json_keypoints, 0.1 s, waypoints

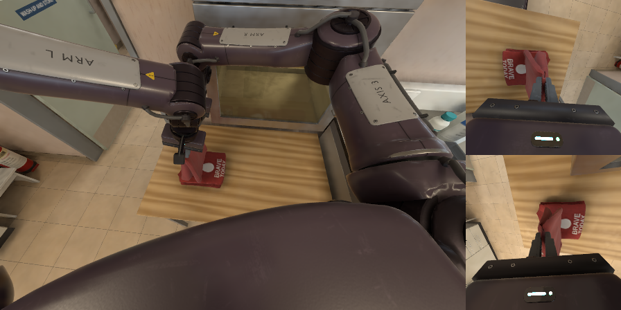R 554 27 292, 4 26 -96, -32 -91 -26, 7. L 428 68 295, 14 24 -96, 31 91 27, 7. Base. Camera 122 -17 740, 50 -13 -86, -26 -97 0
{"right": {"points": [549.3, -4.6, 408.1, 558.2, 39.1, 295.9, 549.7, 14.5, 288.9]}, "left": {"points": [411.4, 39.9, 410.4, 431.9, 80.6, 298.5, 423.4, 56.0, 291.3]}, "base": [0.0, 0.0, 0.000]}

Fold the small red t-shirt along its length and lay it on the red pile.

{"right": {"points": [550.4, -4.9, 408.6, 558.2, 37.5, 295.8, 550.0, 13.8, 289.3]}, "left": {"points": [411.5, 39.2, 410.6, 431.2, 78.5, 298.3, 423.4, 55.7, 291.7]}, "base": [1.6, 1.7, 0.000]}
